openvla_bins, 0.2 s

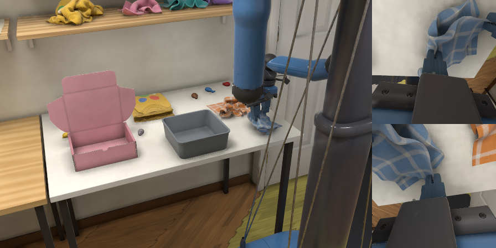R 359 -66 1671, 3 88 48, -36 -44 82, 3. L 299 -30 1577, 16 84 52, 92 -32 23, 2. Base. Camera 1584, -3 -88 -48

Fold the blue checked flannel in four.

122 119 119 128 128 128 10 123 118 118 128 128 129 0 128 128 128
